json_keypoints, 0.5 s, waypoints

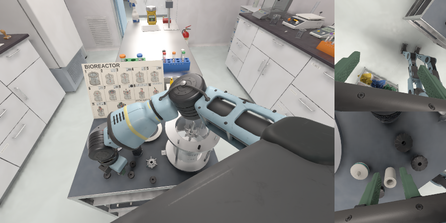R 431 54 26, 0 0 -100, -80 -60 0, 36. L 308 411 386, 0 0 -100, 0 -100 0, 110. Base. Head -26 47. Camera 149 -35 619, 61 -30 -74, -44 -90 0
{"right": {"points": [430.5, 54.2, 146.4, 453.2, 70.7, 26.4, 408.4, 37.3, 26.3]}, "left": {"points": [307.9, 410.9, 506.1, 308.1, 345.7, 386.2, 308.0, 475.7, 386.0]}, "base": [0.0, 0.0, 0.000], "head": [-0.461, 0.826]}

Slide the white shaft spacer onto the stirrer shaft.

{"right": {"points": [431.2, 53.7, 146.3, 443.1, 63.2, 26.3, 418.5, 44.8, 26.3]}, "left": {"points": [307.4, 410.5, 506.1, 308.2, 345.5, 386.1, 308.2, 475.5, 386.1]}, "base": [-0.7, -0.1, 0.000]}
